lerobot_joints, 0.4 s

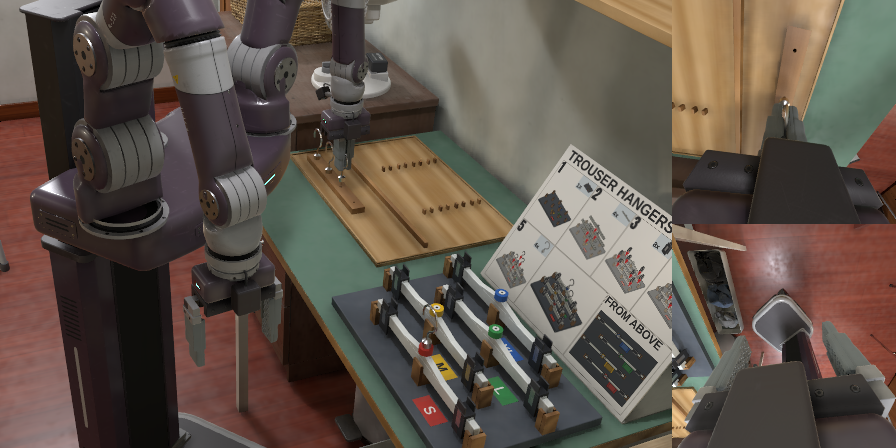R joints 20 10 16 131 0 23 12, 310 -277 212, 0 0 -100, -52 -85 0, 94. L joints 82 17 50 105 1 8 -121, 100 468 82, 0 1 -100, -62 -78 -1, 7. Torso joints 763. Base. Camera 780 -980 931, -36 76 -53, 89 46 6
{"right_j1.pos": 19.8, "right_j2.pos": 9.7, "right_j3.pos": 16.4, "right_j4.pos": 130.8, "right_j5.pos": 0.2, "right_j6.pos": 23.3, "right_j7.pos": 11.6, "right_grip.pos": 100, "left_j1.pos": 82.0, "left_j2.pos": 17.1, "left_j3.pos": 49.5, "left_j4.pos": 105.1, "left_j5.pos": 0.7, "left_j6.pos": 7.9, "left_j7.pos": -121.3, "left_grip.pos": 8, "t1.pos": 763.3, "forward.pos": 0.0, "left.pos": 0.0, "turn_left.pos": 0.0}

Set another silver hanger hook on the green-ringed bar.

{"right_j1.pos": 19.7, "right_j2.pos": 9.7, "right_j3.pos": 16.3, "right_j4.pos": 130.8, "right_j5.pos": 0.2, "right_j6.pos": 23.3, "right_j7.pos": 11.6, "right_grip.pos": 100, "left_j1.pos": 67.0, "left_j2.pos": 7.4, "left_j3.pos": 47.7, "left_j4.pos": 115.1, "left_j5.pos": 0.4, "left_j6.pos": 9.7, "left_j7.pos": -106.1, "left_grip.pos": 0, "t1.pos": 763.3, "forward.pos": -0.2, "left.pos": 0.1, "turn_left.pos": 0.0}
